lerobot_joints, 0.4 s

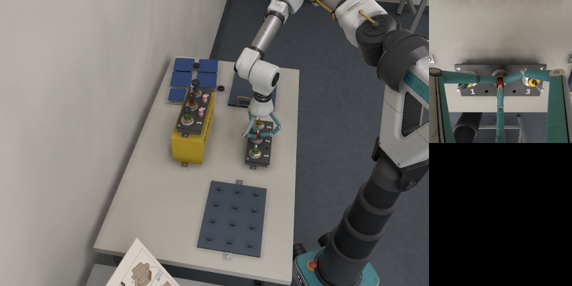R joints 58 95 -93 126 -110 61 6, 247 -384 31, 0 0 -100, -87 -50 0, 15, tips 0 -14 167, 12 6 167, -12 7 167. Torso joints 478. Base. Camera 743 461 1063, -25 -63 -74, -94 35 2
{"j1.pos": 58.2, "j2.pos": 94.7, "j3.pos": -92.7, "j4.pos": 125.8, "j5.pos": -110.0, "j6.pos": 61.0, "j7.pos": 6.4, "grip.pos": 8, "thumb_x.pos": 0.0, "thumb_y.pos": -14.2, "thumb_z.pos": 166.6, "index_x.pos": 11.5, "index_y.pos": 6.3, "index_z.pos": 167.1, "middle_x.pos": -12.3, "middle_y.pos": 6.9, "middle_z.pos": 166.9, "t1.pos": 478.0, "forward.pos": 0.0, "left.pos": 0.0, "turn_left.pos": 0.0}

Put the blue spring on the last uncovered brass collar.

{"j1.pos": 58.1, "j2.pos": 94.6, "j3.pos": -92.7, "j4.pos": 125.7, "j5.pos": -110.0, "j6.pos": 61.0, "j7.pos": 6.5, "grip.pos": 14, "thumb_x.pos": 0.0, "thumb_y.pos": -18.2, "thumb_z.pos": 166.6, "index_x.pos": 16.3, "index_y.pos": 8.6, "index_z.pos": 167.2, "middle_x.pos": -15.3, "middle_y.pos": 8.9, "middle_z.pos": 167.0, "t1.pos": 478.0, "forward.pos": 0.0, "left.pos": 0.0, "turn_left.pos": 0.0}
